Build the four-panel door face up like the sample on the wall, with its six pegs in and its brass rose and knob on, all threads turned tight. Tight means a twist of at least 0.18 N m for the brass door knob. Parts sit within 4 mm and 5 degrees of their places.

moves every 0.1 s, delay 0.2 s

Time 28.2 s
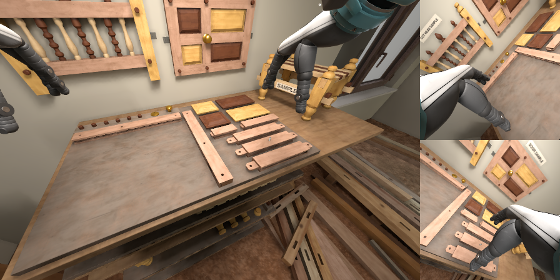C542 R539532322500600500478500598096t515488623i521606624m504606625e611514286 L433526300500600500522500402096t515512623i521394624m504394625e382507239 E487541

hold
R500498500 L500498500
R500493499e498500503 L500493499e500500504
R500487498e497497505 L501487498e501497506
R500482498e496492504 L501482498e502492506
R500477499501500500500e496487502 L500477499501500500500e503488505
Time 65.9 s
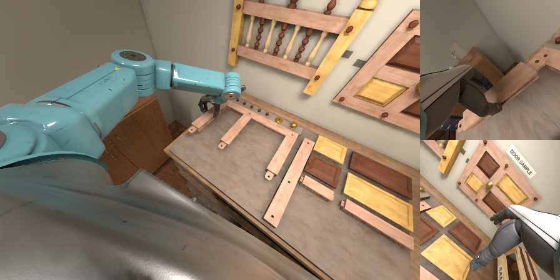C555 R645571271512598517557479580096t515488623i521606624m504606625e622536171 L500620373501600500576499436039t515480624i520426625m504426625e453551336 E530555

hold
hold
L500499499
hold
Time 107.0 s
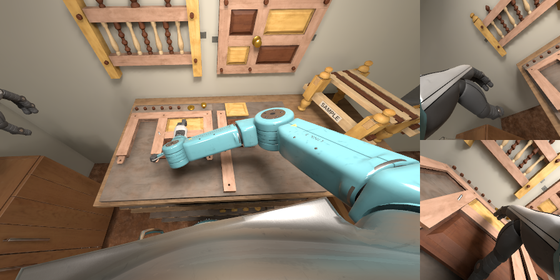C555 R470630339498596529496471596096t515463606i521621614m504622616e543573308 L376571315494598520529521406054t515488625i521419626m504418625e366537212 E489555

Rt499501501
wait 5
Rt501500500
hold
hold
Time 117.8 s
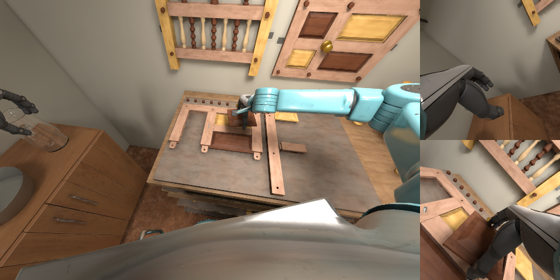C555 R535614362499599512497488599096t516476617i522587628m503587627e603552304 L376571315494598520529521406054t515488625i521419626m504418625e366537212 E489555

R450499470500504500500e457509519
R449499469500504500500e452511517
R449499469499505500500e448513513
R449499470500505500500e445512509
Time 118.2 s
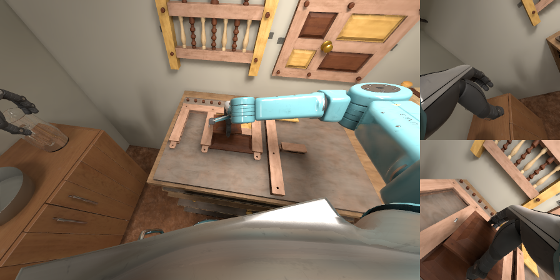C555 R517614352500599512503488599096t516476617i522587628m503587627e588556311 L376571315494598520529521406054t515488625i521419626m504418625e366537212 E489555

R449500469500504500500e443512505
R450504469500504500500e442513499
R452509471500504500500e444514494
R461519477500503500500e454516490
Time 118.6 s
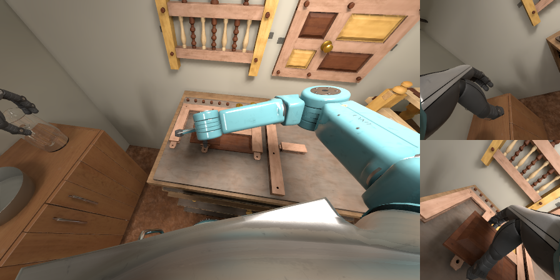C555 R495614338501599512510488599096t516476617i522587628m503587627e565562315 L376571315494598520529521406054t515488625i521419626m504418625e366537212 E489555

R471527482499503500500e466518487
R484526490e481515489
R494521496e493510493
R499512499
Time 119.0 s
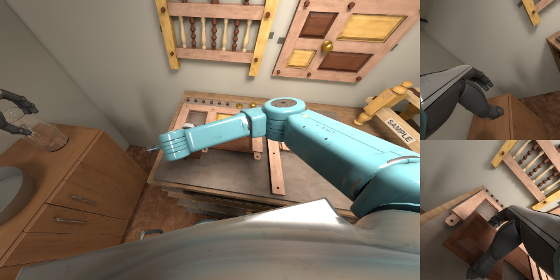C555 R477623328502599511516488598096t517476617i522587628m503587627e544570310 L376571315494598520529521406054t515488625i521419626m504418625e366536212 E489555

hold
hold
hold
R500507501501499500500
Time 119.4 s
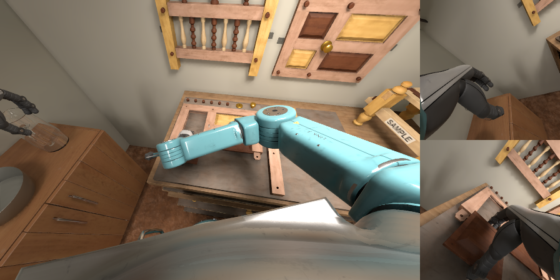C555 R477627327502599511516488598096t516476617i522587628m503587627e543571309 L376571315494598520529521406054t515488625i521419626m504418625e366537212 E489555

R499515501501498500500
R499518500
R500515500
R501509500
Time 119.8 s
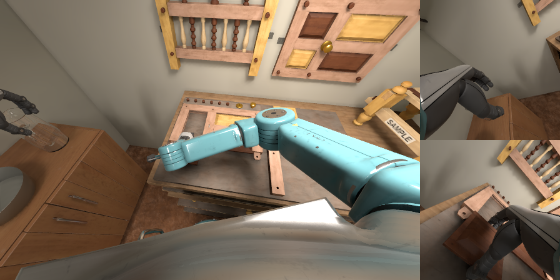C555 R476632327502599512514488598096t516476617i522587628m503587627e543573308 L376571315494598520529521406054t515488625i521419626m504418625e366537212 E489555

hold
R500500500
hold
Rt498503501i500488500m500491499
Rt499501500i500496500m500497500
R500501499t500499500i500501500m500501500
Rt500498499m500501500
R500500498501500500500i500501501m500501500
R499496498505501499500t500498498m500502500
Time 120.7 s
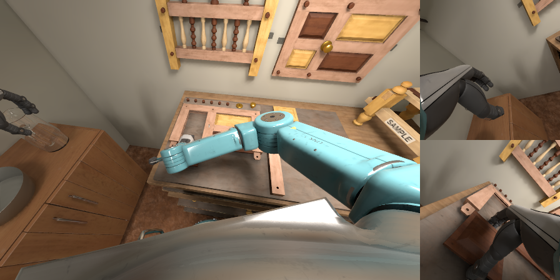C555 R476635327501599512514488598096t517476617i522589628m504589627e543575307 L376571315494598520529521406054t515488625i521419626m504418625e366537212 E489555

R498492498510501498500t500495496i500507499m500507500
R498490501512501498500t498491490i499519492m500519498
R499492505511501498500t499492492i499524490m500522495e491495501
R502496511i499522489m501524489
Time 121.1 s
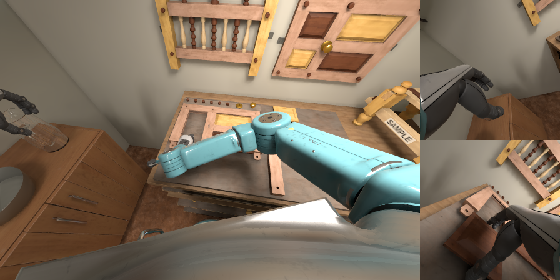C555 R476633327503598519514480597096t517472615i523592628m503592627e541575307 L376571315494598520529521406054t515488625i521419626m504418625e366537212 E489555

R502498517502500500500t500499499i500514492
R504499525t500501501i500507495
R505500532t498502502m500503498
R506501538t499503502i500502499
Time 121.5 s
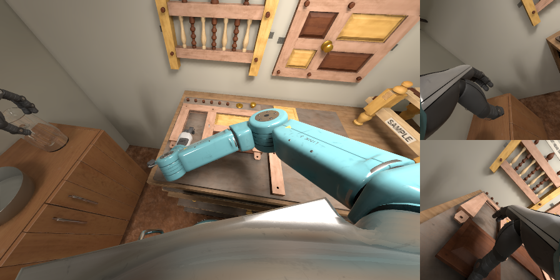C555 R477631331505596529515471594096t516464606i522617617m504618618e540573307 L376571315494598520529521406054t515488625i521419626m504418625e366536212 E489555

R506501541e505491506
R507500542t500502501e504490506
R507500542e502492504
R506500542t500501501e500494502
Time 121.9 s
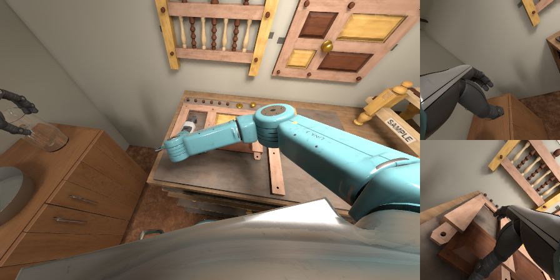C555 R479631347505596529515471595096t515465608i522621614m504621616e543570310 L376571315494598520529521406054t515488625i521419626m504418625e366537212 E489555

R506500542e497495502
R506500542501500500500e495496501
R506500541e492497500
R505500536t501501501e490498498
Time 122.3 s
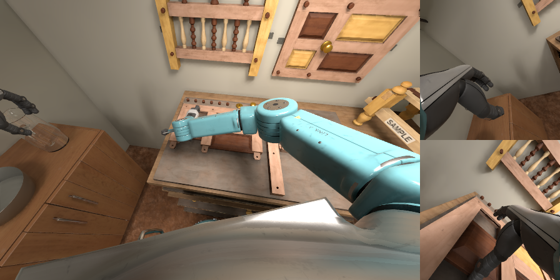C555 R482631367505596529515471595096t515466608i522621615m504621616e542567311 L376571315494598520529521406054t515488625i521419626m504418625e366537212 E489555

R504500528e490498497
R503500520
R502500513
R501500506
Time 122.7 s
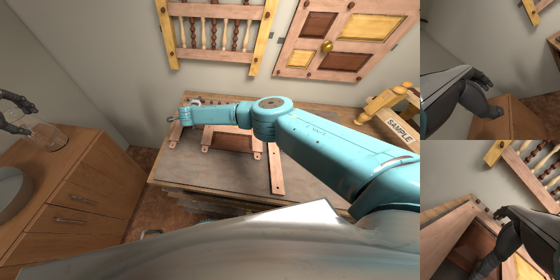C555 R484631380505596529515471594096t515466609i522621615m504621616e539566310 L376571315494598520529521407054t515488625i521419626m504418625e366537212 E489555

Rt500499500
hold
hold
Rt500500499
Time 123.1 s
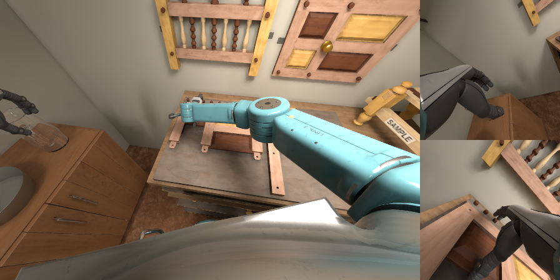C555 R484631384505596529515470594096t515466609i522621615m504621616e537566310 L376571315494598520529521406054t515488625i521419626m504418625e366537212 E489555

R500500499t500507505i499495504m500494504
R499499497t500512508i499489507m500489507
R500493497t500512509i500488508m500488508
R500482499t500499501i500487507m500488506
R509471497499500500500t500493494i500487504m500488503
R521464491498500500500i500487503m500488501
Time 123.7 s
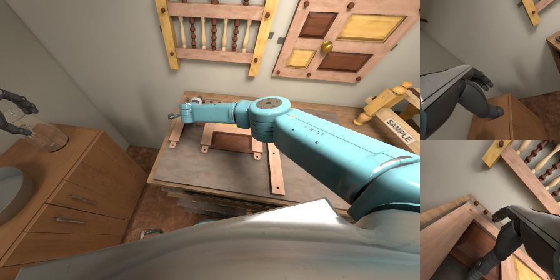C555 R484630383505596529515470594096t515474615i521612621m504612622e538565311 L376571315494598520529521406054t515488625i521419626m504418625e366537212 E489555

R537468484497500501500i500491501m500489500e554479515
R550479477496500501500i500491500m500487500e563483509
R559491473495500500500t500497497i500488500m500487500e567489501
R562497472495500500500i500488500m500488500e567492494
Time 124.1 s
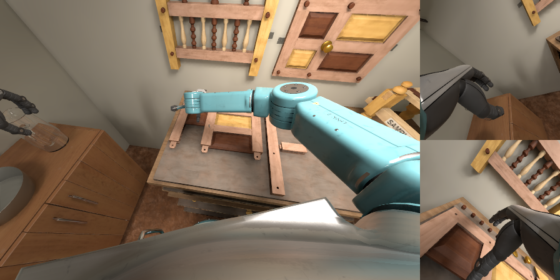C555 R492616379504596528515472595096t515467609i521597625m504598625e553558316 L376571315494598520529521406054t515488625i521419626m504418625e366537212 E489555

R563500472494500500500t500498498i500489500m500490500e565492487
R563500472494500501500t500506504i500497500m500499500e563492481
R563501471494500501500t500502502i500499500m500499500e561491475
R563501471494501500500t500506506i500498500m500498500e560490469
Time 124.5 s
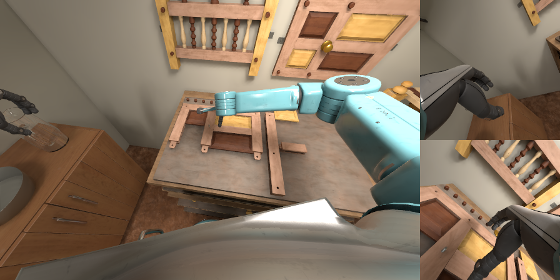C555 R518614367503598521515478597096t515464606i521583625m504583625e582554314 L376571315494598520529521406054t515488625i521419626m504418625e366537212 E489555

R563500472494501500500t500508507i500497500e556490463
R562501472495500500500e553487458
R562501472495500501500t500507504
R562500472495500501500t500509505
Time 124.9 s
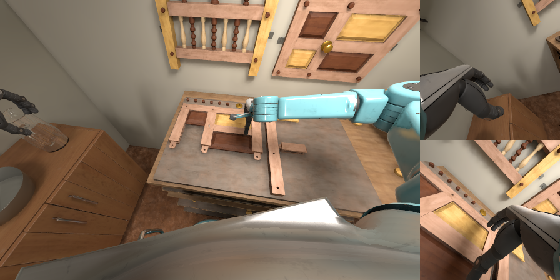C555 R544614355502599514516486598095t515470613i521581625m504581625e607550301 L376571315494598520529521406054t515488625i521419626m504418625e366537212 E489555

R561501472494500500500t500511506
R560503472494500500500
R555508475495500501500t500509504
R549516478496500501500t500511503
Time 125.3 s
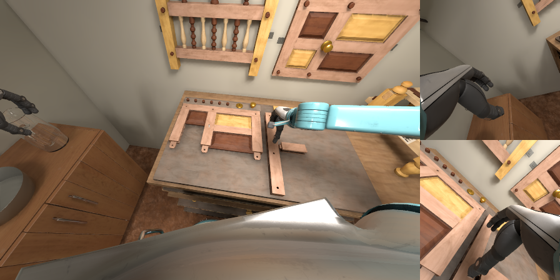C555 R571614343501600507515493599083t515481620i521580625m504580625e626544279 L376571315494598520529521406054t515488625i521419626m504418625e366537212 E489555

R537523484t500512502
R521524491
R509519496499500500500t500510500
R502509499t500511500
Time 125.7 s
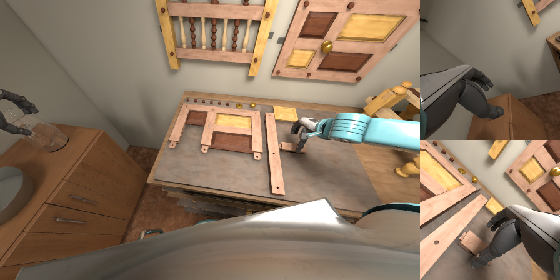C555 R591620333500600501515499599071t515494625i521580625m504580625e633540260 L376571315494598520529521407054t515488625i521419626m504418625e366537212 E489555

Rt500511500
Rt500511500
Ri500493500m500496500
Rt501519498i500486498m500492499
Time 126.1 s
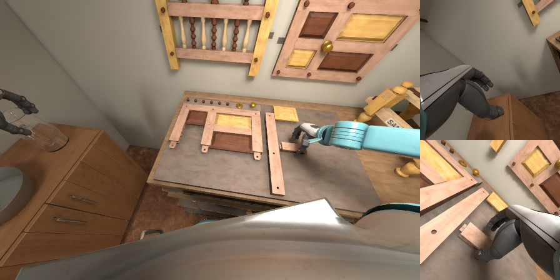C555 R593625332500600500515500599058t515507625i521580625m504580625e633540260 L376571315494598520529521406054t515488625i521419626m504418625e366537212 E489555

Rt500502500i500501500m499500500
Rm500503500
R500504500500501499500
R500511499
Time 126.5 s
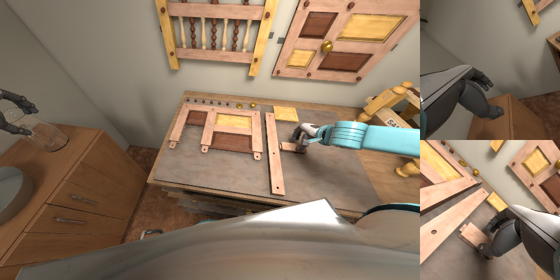C555 R593625332500600500515500599037t516521624i521570625m504575625e633540261 L376571315494598520529521406054t515488625i521419626m504418625e366537212 E489555

R500515499
R500516499
R500512499
hold
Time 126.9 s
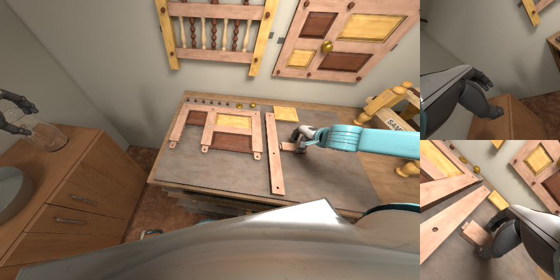C555 R593629332501600500516500599050t515515625i521579625m504579625e632541263 L376571315494598520529521406054t515488625i521419626m504418625e366537212 E489555

hold
R500500500
hold
Rt500507500i500494500m500495500
Rt500512500i500489500m500489500
Rt500513500i500488500m500489501
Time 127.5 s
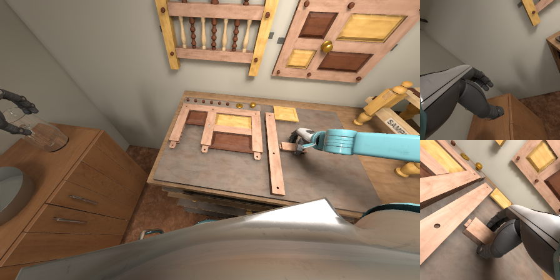C555 R593632331500600500516500599050t515515625i521579625m504579625e632542264 L376571315494598520529521406054t515488625i521419626m504418625e366537212 E489555

Rt500501500i500498500m500499501
Rt501512497i500494498m500500499
Rt502525493i500487496m500495497
Rt503532489i499481494m500491496
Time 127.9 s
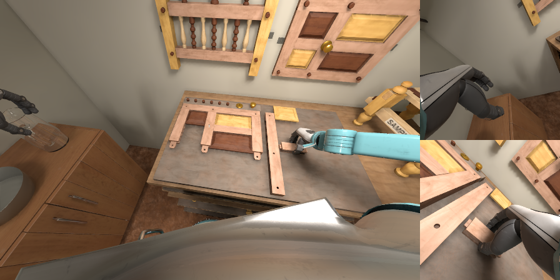C555 R593632331501600500516499599038t515520625i521572626m504573626e632542264 L376571315494598520529521406054t515488625i521419626m504418625e366537212 E489555

Ri499480494
R500494500t503531489i499477493m500488496
R500483500
R494473501
R481466500
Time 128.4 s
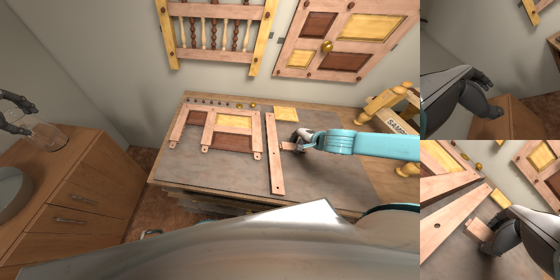C555 R593631331501600500516500599034t515524624i521572625m504573625e632542264 L376571315494598520529521406054t515488625i521419626m504418625e366537212 E489555

R465470500
R449484500
R438495500e480514550
R434499500e471514559
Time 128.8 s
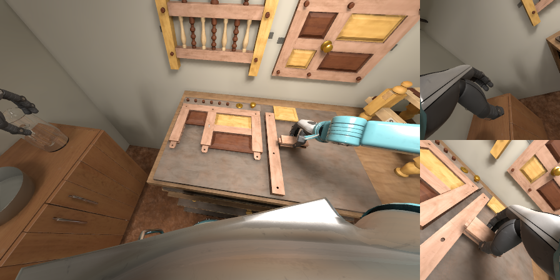C555 R585619332501600501516499599034t515524624i521572625m504573625e632541263 L376571315494598520529521407054t515488625i521419626m504418625e366537212 E489555

R434499501e463515560
R435500500499500500500
R435500499
R435500499
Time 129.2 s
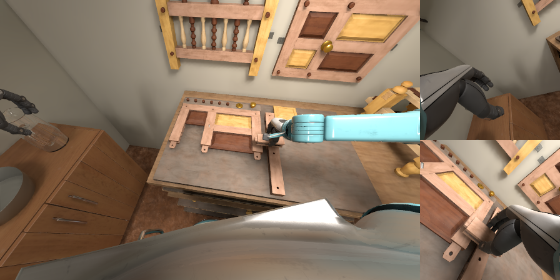C555 R558617332501600501516499599034t515524624i521572625m504573625e621547286 L376571315494598520529521406054t515488625i521419626m504418625e366537212 E489555

R434500500e440514541
R434500500e436511535
R434500500e435511527
R435499499e435511519
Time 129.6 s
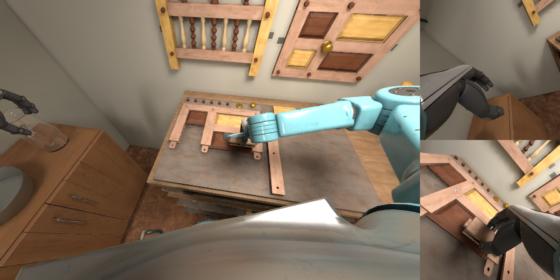C555 R531618331501600500516500599034t515524624i521572625m504573625e598554306 L376571315494598520529521406054t515488625i521419626m504418625e366537212 E489555

R435499499e435509513
R434500499e435507507
R437503499e438506501
R442507499e443506495
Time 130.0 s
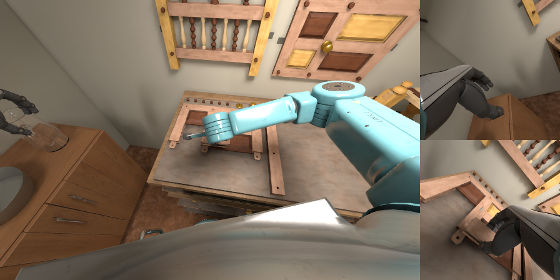C555 R503617331501600500516500599034t515524624i521572625m504573625e570558315 L376571315494598520529521406054t515488625i521419626m504418625e366537212 E489555

R456512500
R474517500
R490516500
R497509500
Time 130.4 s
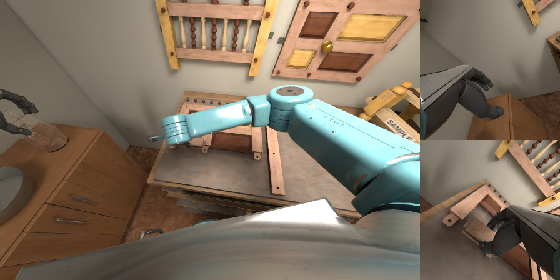C555 R479620331501600499516500599034t515524624i521572625m504573625e547561314 L376571315494598520529521407054t515488625i521419626m504418625e366537212 E489555

hold
hold
hold
R501507499501500501500
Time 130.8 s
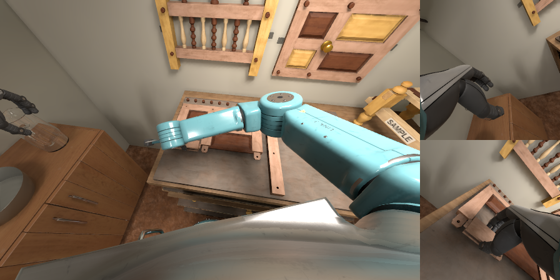C555 R476625331501600500516500599034t515524624i521572625m504573625e544564313 L376571315494598520529521406054t515488625i521419626m504418625e366537212 E489555

R500515498501501502500
R500518498
R500516499
R500510500
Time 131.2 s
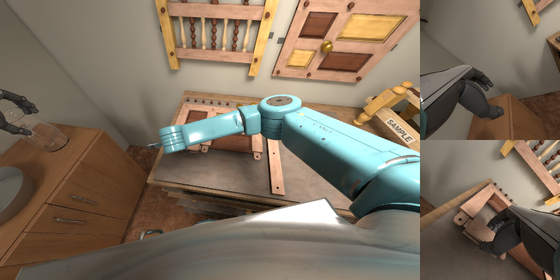C555 R476629331499600500517500599034t515524624i521572625m504573625e544566312 L376571315494598520529521406054t515488625i521419626m504418625e366537212 E489555

R500503501
R501500505
R502500510
R502499512e501495503
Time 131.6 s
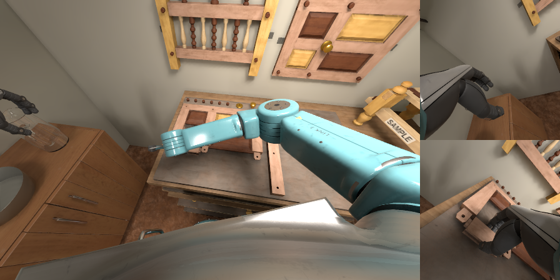C555 R476632331499600501517500599034t515524624i521572625m504573625e544568311 L376571315494598520529521406054t515488625i521419626m504418625e366537212 E489555

R502500512e501495503
R501500507
hold
hold
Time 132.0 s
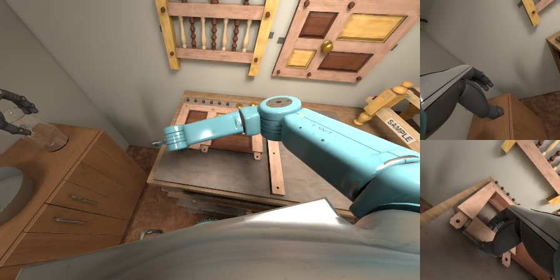C555 R477632336499600501517500599034t515524624i521572625m504573625e544566312 L376571315494598520529521406054t515488625i521419626m504418625e366536212 E489555

R501500511
R503500523
R506500533501500500500
R506500537
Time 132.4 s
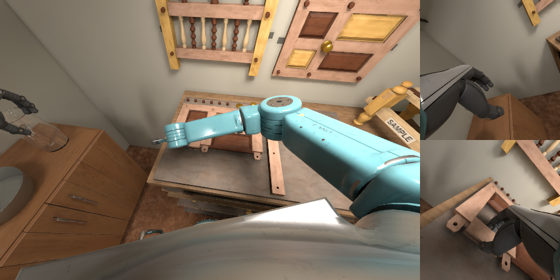C555 R477632339499600501517500599034t515523624i521572625m504573625e545566312 L376571315494598520529521406054t515488625i521419626m504418625e366537212 E489555

R505500534
R504500526e499494502
R502500514
hold
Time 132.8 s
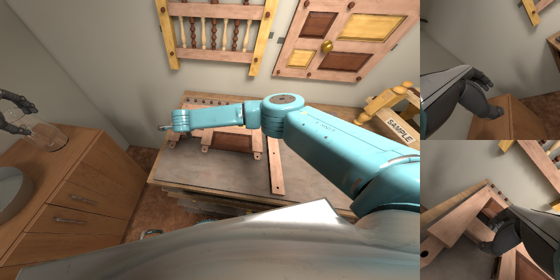C555 R479632353499600501517499599034t515523624i521572625m504573625e545565312 L376571315494598520529521406054t515488625i521419626m504418625e366537212 E489555

R500500500
hold
Rt501524493i499483496m501491498
R500500499t500508498i500494499m500497499
Rt500499500i500501500m500501500
R500500498t500499500i500501500
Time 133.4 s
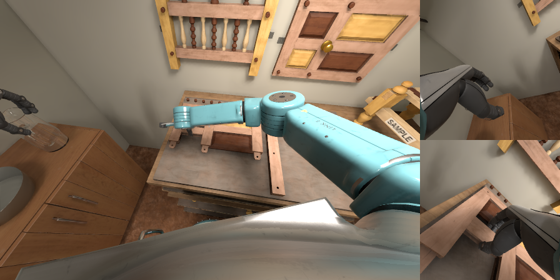C555 R480632355499600501517499599034t515523624i521572625m504573625e545564313 L376571315494598520529521406054t515488625i521419626m504418625e366537212 E489555

Rt500499500i500502500m500502500
Rt500498500i500502500m500502500
R500500501t500494500i500506500m500506500
R500499500504500499500t500490500i500508500m500508500
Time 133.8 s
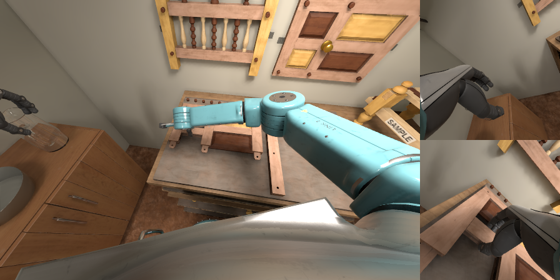C555 R480632355499600501517499599039t515521624i521574625m504575625e545564313 L376571315494598520529521406054t515488625i521419626m504418625e366537212 E489555

R499498498510500498500t500492500i500506500m500506500
R499498496517500497500t500496500i500502500m500502500
R500498497521500496500
R501498502519500496500
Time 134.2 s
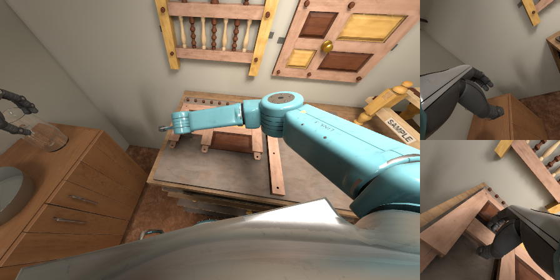C555 R480631355501599511517489598055t515512624i521582625m504582625e545564313 L376571315494598520529521406054t515488625i521419626m504418625e366537212 E489555

R501498508515500497500
R502499515509500498500
R503500518e498497500
R503500515e500495501
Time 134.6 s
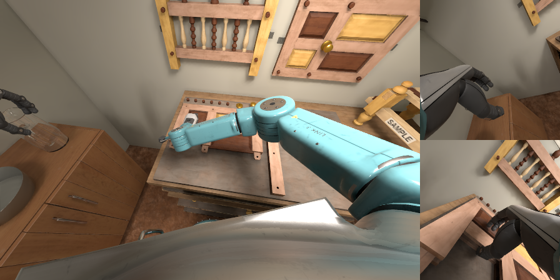C555 R480630358506593536515464592055t515512624i521581625m504582625e542567311 L376571315494598520529521406054t515488625i521419626m504418625e366537212 E489555

R502500511
hold
R501500502
hold
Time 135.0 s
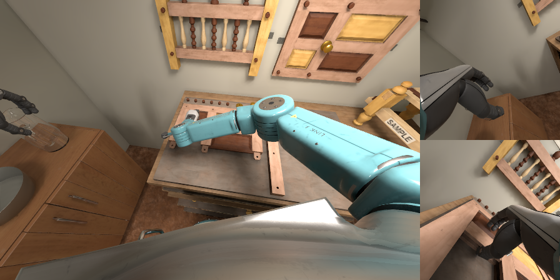C555 R481630364506593537515462591055t515512624i521581625m504582625e541566311 L376571315494598520529521406054t515488625i521419626m504418625e366537212 E489555

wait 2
R499499498t500495500i500506500m500505500
R499497496t500489500i500511500m500511500
R500488497t500484500i500516500m500516500
R503478500t501484500i500516500m500518500
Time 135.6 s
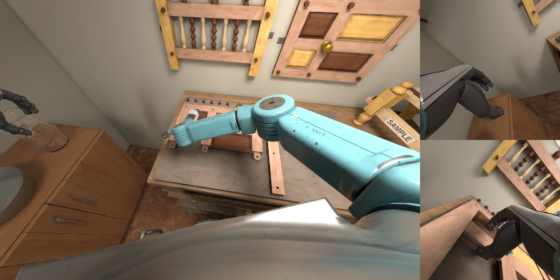C555 R481630363506593537515462591056t515511624i521582626m504582625e541566311 L376571315494598520529521406054t515488625i521419626m504418625e366537212 E489555

R513469503499500501500t501483497i500517497m500518499
R527465506498500501500t500483494i500516493m500518495e533475514
R543473510497500500500t500487494i500511494e546476512
R555484513497500500500m500507496e554482507
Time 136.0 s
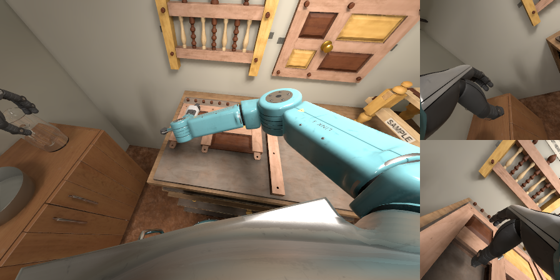C555 R484622363506593537515463592096t515491624i521604625m504603625e546562314 L376571315494598520529521406054t515488625i521419626m504418625e366537212 E489555

R561494514496500501500e558487501
R563498514496500501500e558488496
R563500513496500500500e555490491
R563500513496500500500t501499499e553491486
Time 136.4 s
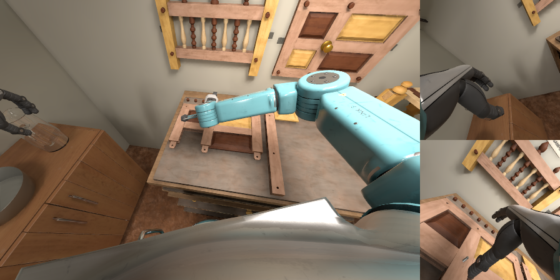C555 R505614368505594533515467593096t515479619i521614619m504615620e568553317 L376571315494598520529521406054t515488625i521419626m504418625e366537212 E489555

R563500513496500500500t500500499e549490483
R563500514496500501500e546489480
R563500514496500501500e542490478
R563500514496500501500e536491478
